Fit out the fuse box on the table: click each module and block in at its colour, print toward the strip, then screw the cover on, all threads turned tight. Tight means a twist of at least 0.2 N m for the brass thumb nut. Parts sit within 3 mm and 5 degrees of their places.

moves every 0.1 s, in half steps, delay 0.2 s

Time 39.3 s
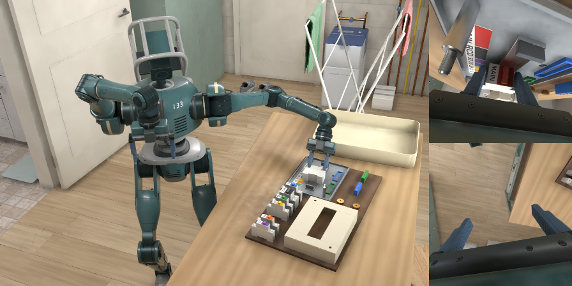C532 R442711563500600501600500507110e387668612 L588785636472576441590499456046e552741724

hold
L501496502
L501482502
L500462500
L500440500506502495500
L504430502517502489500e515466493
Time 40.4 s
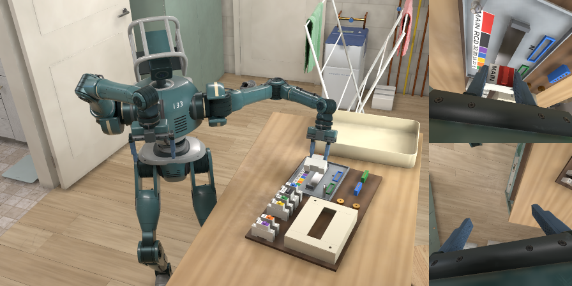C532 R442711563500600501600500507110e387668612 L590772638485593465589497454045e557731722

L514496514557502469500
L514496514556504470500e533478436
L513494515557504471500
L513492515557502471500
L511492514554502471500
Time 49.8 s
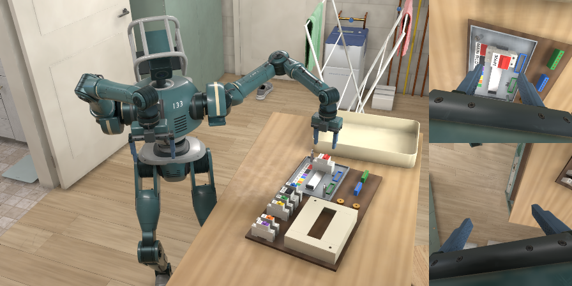C532 R442711563500600501600500507110e387668612 L597758646499600500584501446064e559695710

hold
L499500498
L494504492
L484512477501500504500e512520490
L471522459501498507500e523536481
L459528441502498509500e531548469
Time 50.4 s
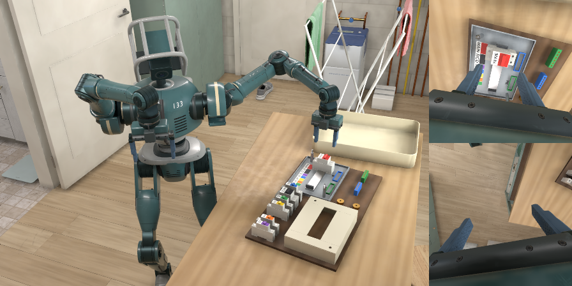C532 R442711563500600501600500507110e387668612 L597757646499600500584501446064e559695710

L448530427503500510500e535554458
L435526411502500509500e538562443
L426518403502500506500e537564428
L422506401e532562416
L416496401502502499500e526556412
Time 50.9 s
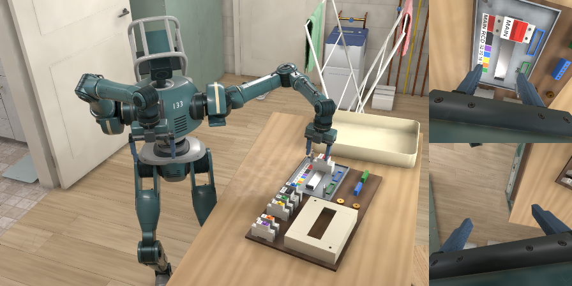C532 R442711563500600501600500507110e387668612 L585763630492600502584508447064e567708700

L418486407501502494500
L420478415499500493500
L430472428496498493500
L444474445496500493500
L457478460495500494500
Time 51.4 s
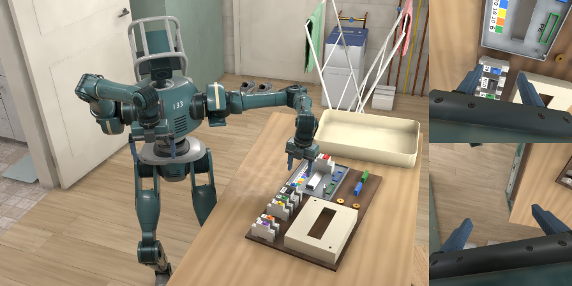C532 R442711563500600501600500507110e387668612 L564761605495600503584506446064e573720677

L471484474496500495500
L485492489
L496498495
hold
hold
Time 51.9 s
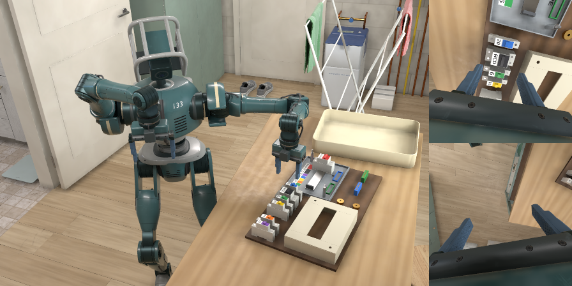C532 R442711563500600501600500507110e387668612 L554756596500600500585500447064e572724665

L500504500
L498524501
L498546501
L501558502
L500556500
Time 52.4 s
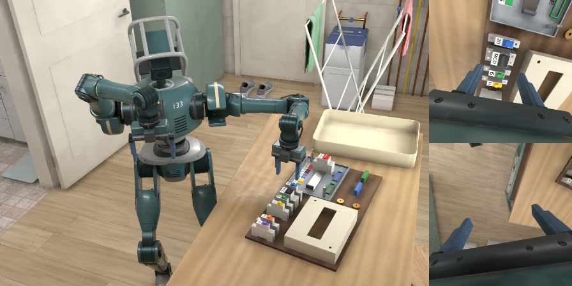C532 R442711563500600501600500507110e387668612 L554758596500600500585500447064e572724666

L500536500
hold
hold
hold
L500520500
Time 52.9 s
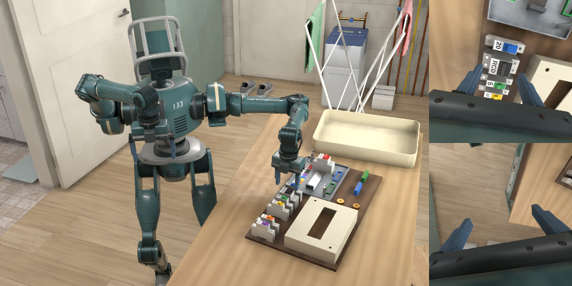C532 R442711563500600501600500507110e387668612 L554768596500600500585500447064e573724668

L500540500
L498550501
L500544500499500498469
L500528500
hold
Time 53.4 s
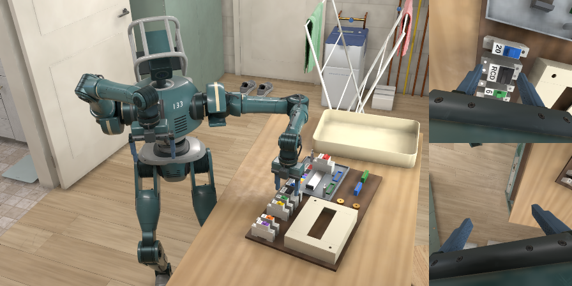C532 R442711563500600501600500507110e387668612 L554776596500600500585500447064e573725669

hold
hold
hold
L500496500
L500482500
L500460500
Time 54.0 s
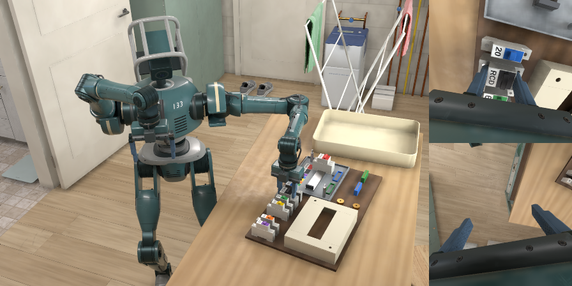C532 R442711563500600501600500507110e387668612 L554779596500600500585499447044e573725669

L499430498
L498410501
L509414511
L524438527
L549468553
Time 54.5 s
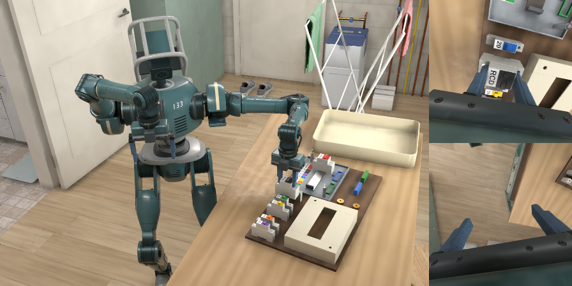C532 R442711563500600501600500507110e387668612 L554763596501600499585499447044e573724668

L571488577
L583498592e492470607
L587500597e486478602
L587498597e478478599
L587498597e475476586
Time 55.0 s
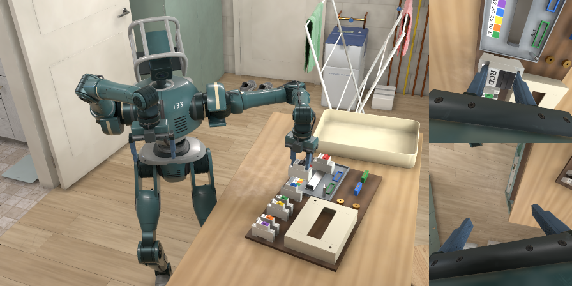C532 R442711563500600501600500507110e387669612 L570758613500600500585500447044e572718685

L582502590
L567510575
L545536551
L525558531
L511558514
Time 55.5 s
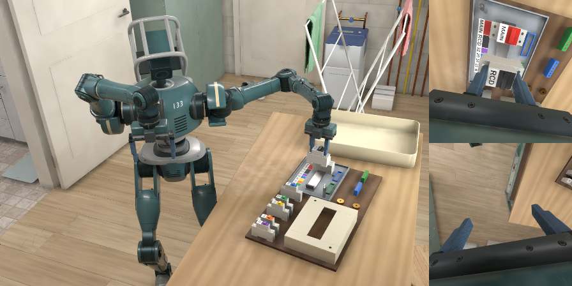C532 R442711563500600501600500507110e387668612 L590760635500600499585500447044e566713705

L504546507500498500500
L500524503
hold
hold
hold
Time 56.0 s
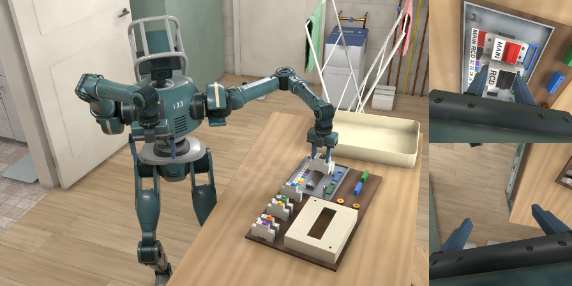C532 R442711563500600501600500507110e387668612 L593772638500600499585500447044e565712709

hold
L501510502
L503520503498502501500
L504524505
L503524503
L498528501
L500530500
L500532500
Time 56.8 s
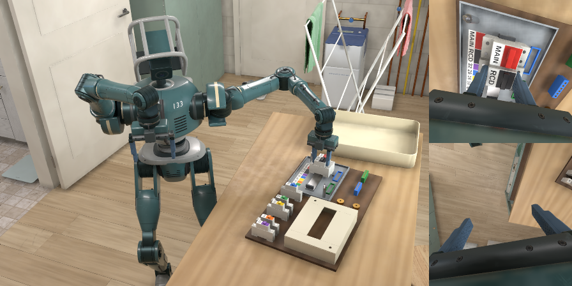C532 R442711563500600501600500507110e387668612 L593776639499600499585500447044e565713709

L498540501e502510499
L498544501
L498542501
L498532501
L498520501
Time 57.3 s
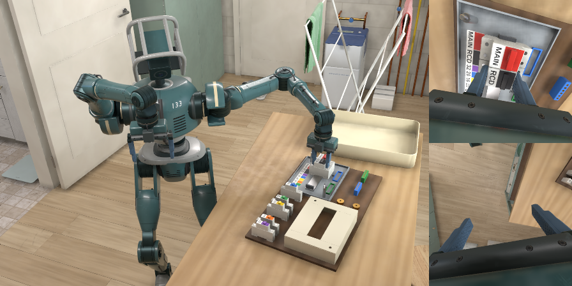C532 R441711563500600501600500507110e387668612 L593778639500600499585499447044e565713708

L498506501
L498496501
L498494501
hold
hold
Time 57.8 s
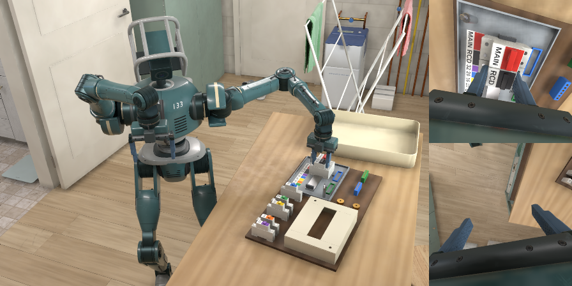C532 R442711563500600501600500507110e387669612 L593778639500600499585499447044e565713709

hold
L498498501500500500500
hold
hold
hold
L500498500
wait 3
L500498500500500500510
L500500500
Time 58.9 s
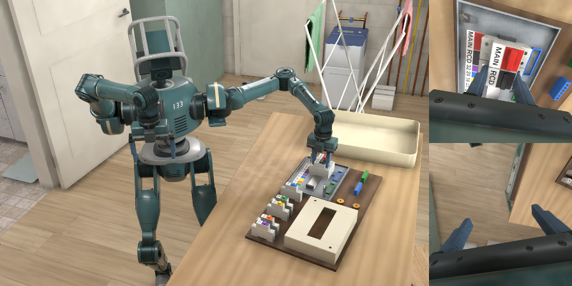C532 R442711563500600501600500507110e387668612 L593778639500600499585499447044e565713709

hold
hold
hold
L497488500
L496468498500500503510
L485456481
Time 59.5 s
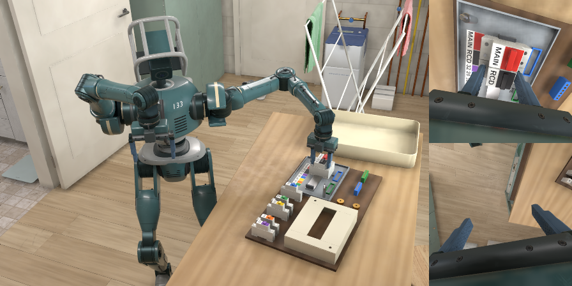C532 R442711563500600501600500507110e387668612 L593778639500600499585499447054e565713709

L468456454
L446470425
L431486407
L422498396
L421502394
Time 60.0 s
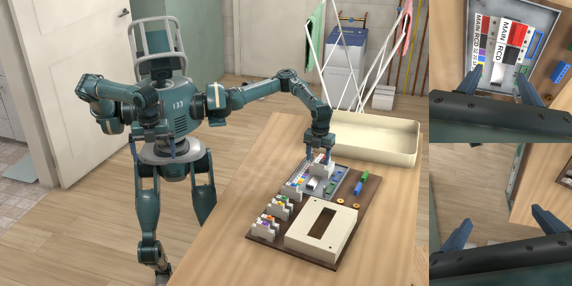C532 R442711563500600501600500507110e387668612 L587768630499600499585500447064e567714704

L420502393
L418500391
L418500391500500500500
L421500394
L420502393e483526379
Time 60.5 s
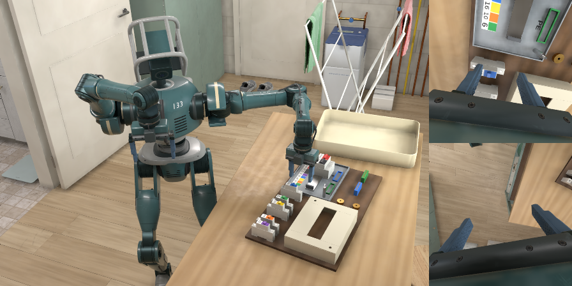C532 R442711563500600501600500507110e387668612 L565768603499600499585500447064e573721678

L420500393e471518376
L420500393e461514380
L420502393500500500500
L423502397
L427500405
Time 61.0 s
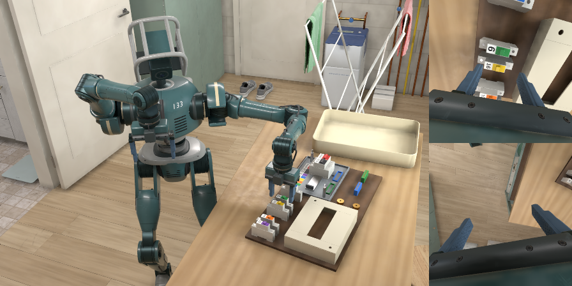C532 R442711563500600501600500507110e387668612 L544767575500600499585500447064e567727646

L446502428
L465506454
L485506476499500498500
L495504491
hold
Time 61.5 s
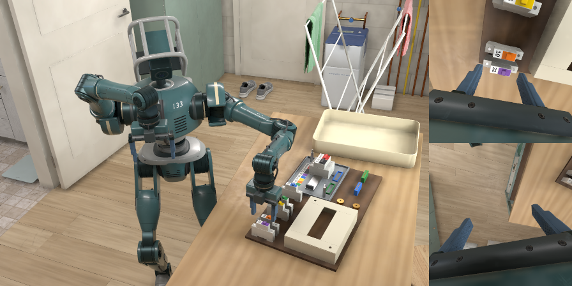C532 R442711563500600501600500507110e387668612 L528768554500600500585500447064e553729624

hold
hold
hold
L500518500
L502538499
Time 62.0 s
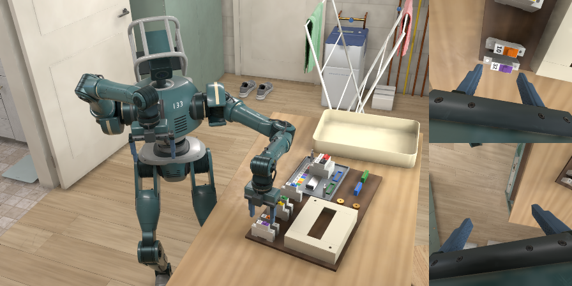C532 R442711563500600501600500507110e387668612 L527768553501600499585499447064e552729623

L502548499
L503544497500500500469
L502528499
hold
hold
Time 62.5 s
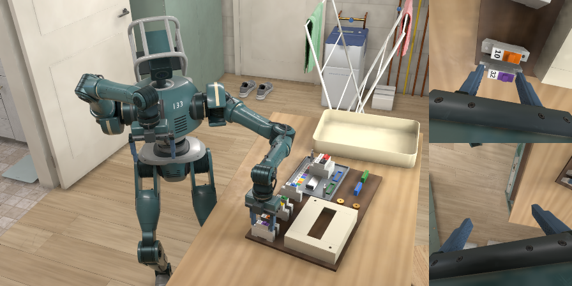C532 R442711563500600501600500507110e387668612 L528777552501600499585499447055e552732623

hold
hold
L500496500
L500482500
L500460500
L499430498e498464491
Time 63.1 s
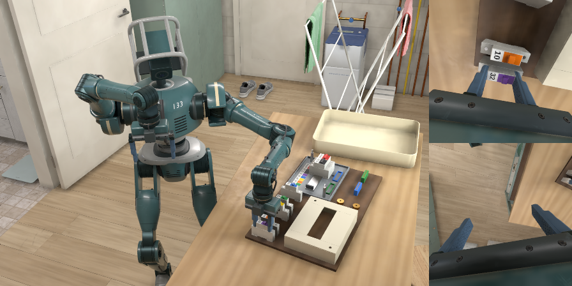C532 R442711563500600501600500507110e387668612 L528778552501600499585499447044e552733623

L500410500
L510414512501500502500
L523440531
L545470558
L563488583
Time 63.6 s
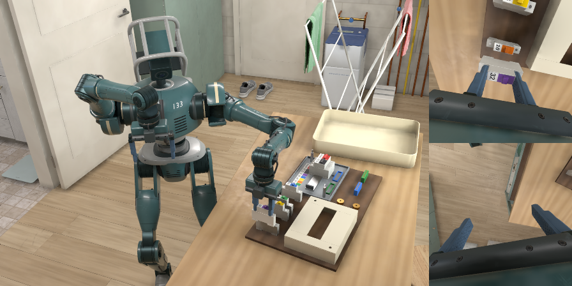C532 R442711563500600501600500507110e387668612 L529759554500600500585499447044e552725623

L574498600500500500500
L579500606
L580500607
L579500606
L581500605
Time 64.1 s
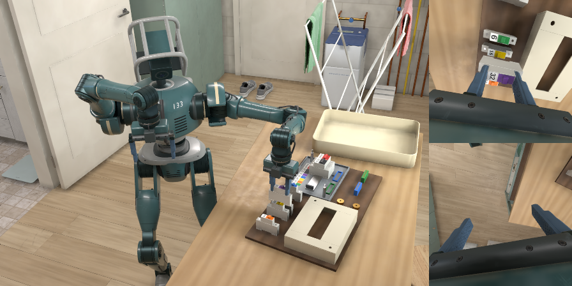C532 R442711563500600501600500507110e387668612 L547757577500600499585499447044e566725643

L581500605
L580500607
L579500606
L580498607
L578500604e483482602
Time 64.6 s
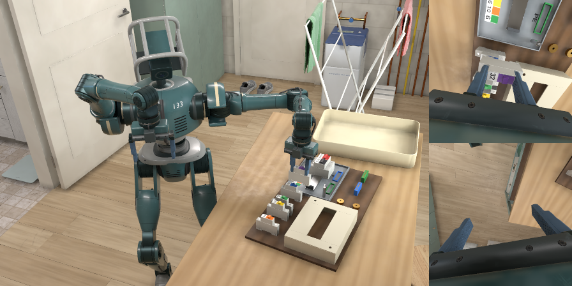C532 R442711563500600501600500507110e387668612 L568758604500600500585500447044e573721675

L573502595e480490583
L563510583
L543534558
L524558532
L510560515
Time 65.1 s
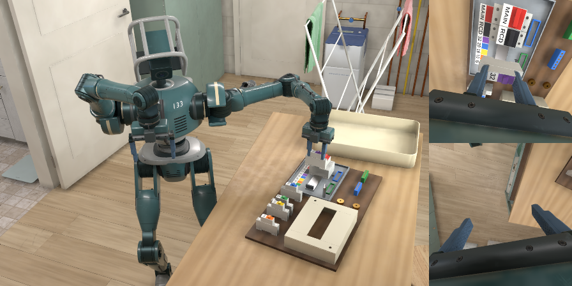C532 R442711563500600501600500507110e387668612 L586760629499600499585501447044e569716700

L505548509
L503526503
L500508500
hold
hold
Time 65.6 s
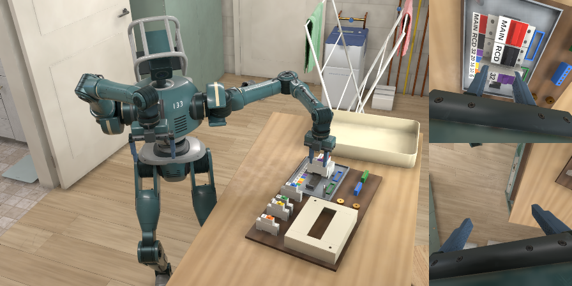C532 R442711563500600501600500507110e387668612 L589771632499600500585501447044e567715704

L503508503
L504520505
L504526505499500498500
L501526502
L500528500
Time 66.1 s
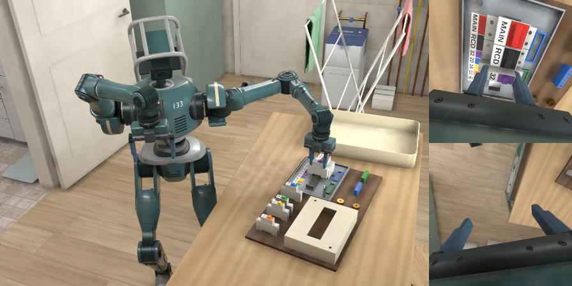C532 R442711563500600501600500507110e387668612 L589774632499600500585501447044e567715704

L500532500
L500532500
L498542501
L498544501
L498542501
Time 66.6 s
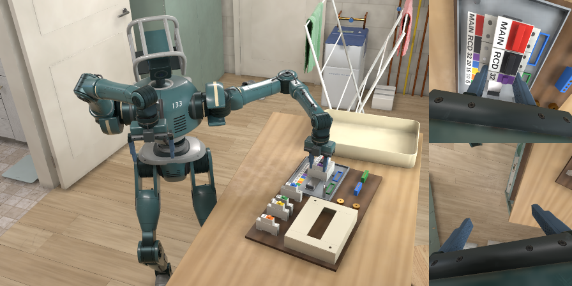C532 R442711563500600501600500507110e387668612 L589778632500600499585500447044e567715704

L498532501
L498520501
L498508501e500510503
L498496501e500510503
L498494501e500502500
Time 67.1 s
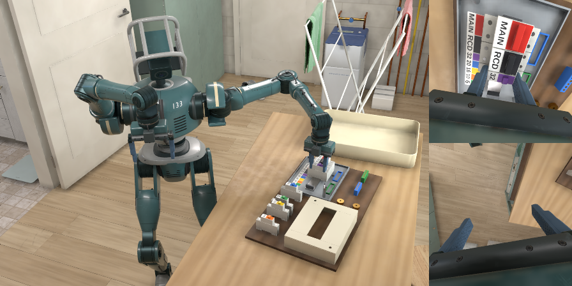C532 R442711563500600501600500507110e387668612 L589778632500600499585499447044e567715704

hold
hold
hold
L500498500500500500500
hold
hold
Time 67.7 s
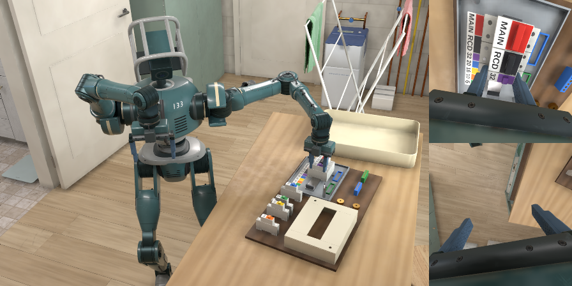C532 R442711563500600501600500507110e387668612 L589778632500600499585499447044e567716705

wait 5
L500500500500500500510
hold
hold
hold
hold
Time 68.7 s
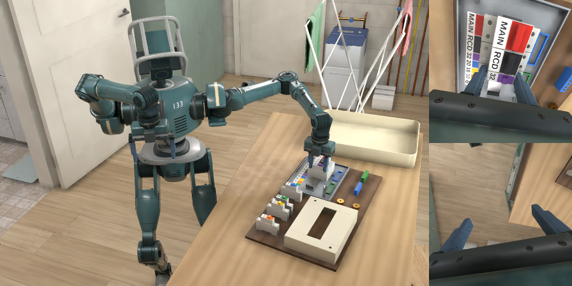C532 R442711563500600501600500507110e387668612 L589778632500600499585499447054e567716705

L498490501
L498472501501500502510
L492458494
L482454481
L461466462
L438482440
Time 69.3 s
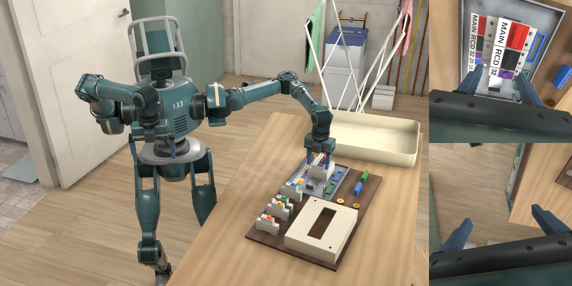C532 R442711563500600501600500507110e387668612 L589773632500600500585500447064e567715704

L422496424
L416500416
L416502419
L423500426
L442502445
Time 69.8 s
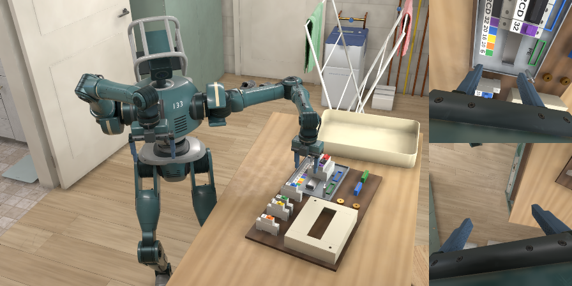C532 R442711563500600501600500507110e387668612 L573768617500600500585500447064e571718692

L464504465
L482504484
L495502494
hold
hold
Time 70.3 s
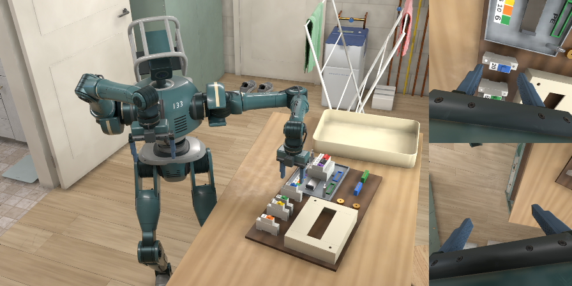C532 R442711563500600501600500507110e387668612 L559768604500600500585500447064e573721678

L500504500
L500520500
L500538500
L498548501
L498546501498500501469
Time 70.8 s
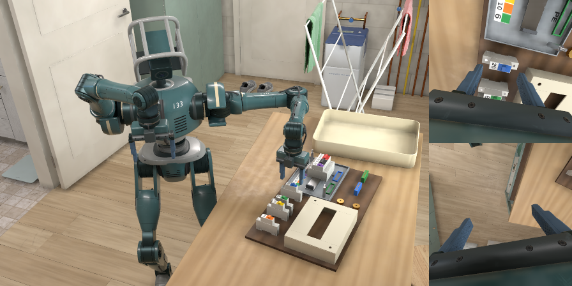C532 R442711563500600501600500507110e387668612 L559769604500600500585500447064e573721678

L500528500
L500510500
hold
hold
hold
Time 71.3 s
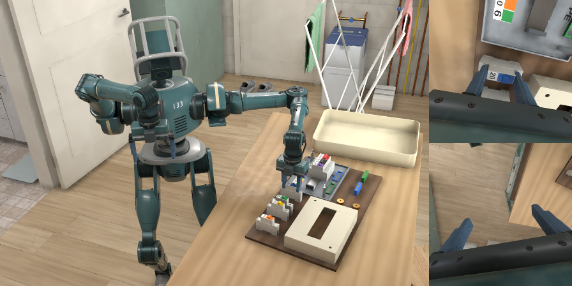C532 R442711563500600501600500507110e387668612 L559779604500600499585500447045e573721679

L500498500
L500482500
L503464503
L517456514
L535460530
L563474554e494488559
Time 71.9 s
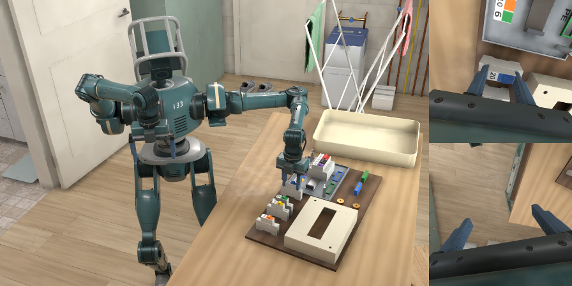C532 R442711563500600501600500507110e387668612 L559775604499600499585500447044e573721679

L587490574e487486575
L593500582e483484576
L589502580e482486564
L565504560
L543508540
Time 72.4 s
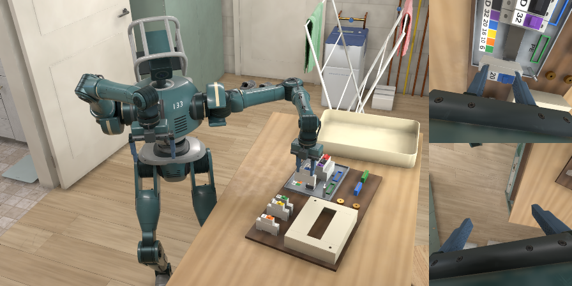C532 R442711563500600501600500507110e387668612 L576770619499600499585500447044e571717694

L518508519
L505502506502500499500
hold
hold
L503510500
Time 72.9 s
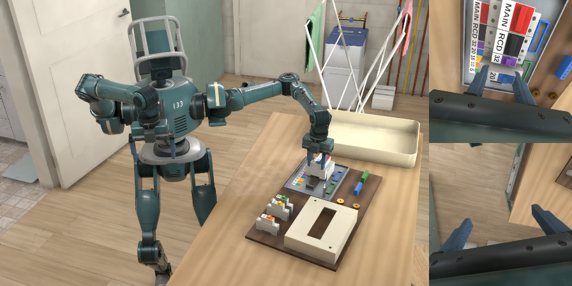C532 R442711563500600501600500507110e387668612 L586771628499600499585500447044e568716701

L505520503502500499500
L504526505
L501526502
L500528500
L500530500
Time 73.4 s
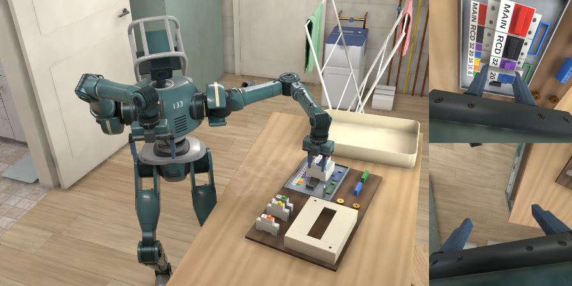C532 R442711563500600501600500507110e387668612 L587775628500600500585500447044e568716701

L500534500
L500544500
L500544500
L500542500
L500532500
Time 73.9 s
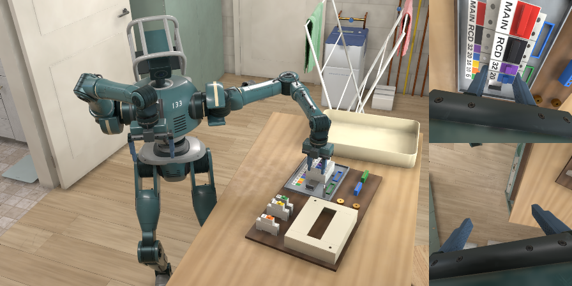C532 R442711563500600500600500507110e387668612 L587778628500600499585500447044e568715701

L500520500
L500508500
L500498500
L500496500
hold
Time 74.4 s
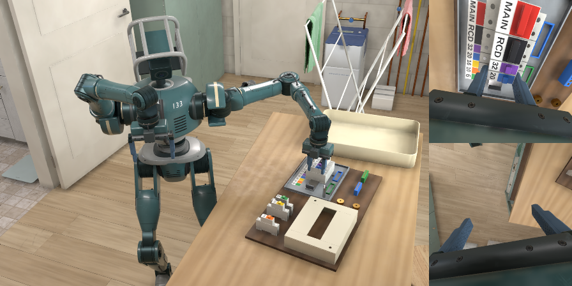C532 R442711563500600501600500507110e387668612 L587778628500600499585500447044e568715701

hold
hold
L500500500500500500500
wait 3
L500500500500500500510
hold
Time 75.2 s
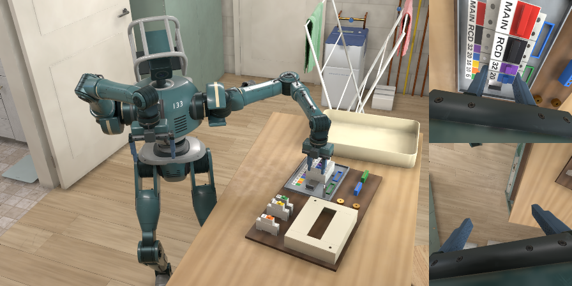C532 R442711563500600501600500507110e387668612 L587778628500600499585500447044e568715701

hold
hold
L500498500500500500510
L500482500
L499462498503500500500
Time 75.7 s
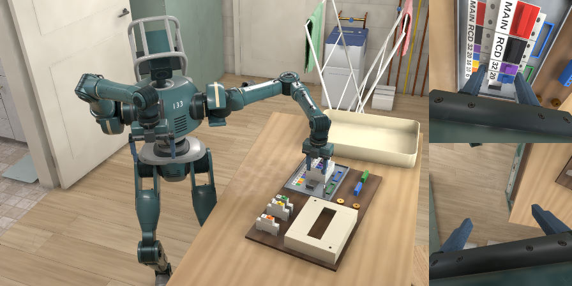C532 R442711563500600501600500507110e387668612 L587778628500600499585500447054e568715701

L486456483
L470460463
L447476435
L425490412
L412500396498500501500
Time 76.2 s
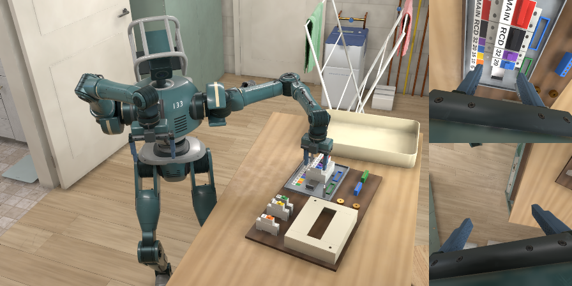C532 R442711563500600501600500507110e387668612 L584769625500600501585500447064e569715699

L410502393
L408502394
L408500394
L415500399
L421500407e481518394
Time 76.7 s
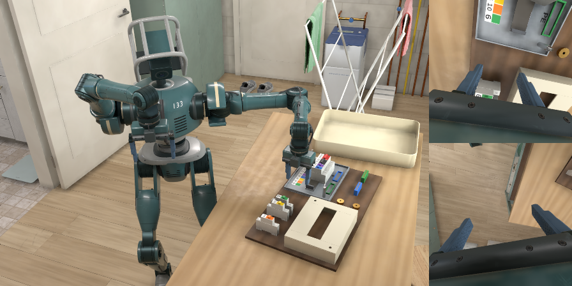C532 R442711563500600501600500507110e387668612 L562768600500600500585500447064e573722674

L440502430
L460504455
L484506480
hold
hold
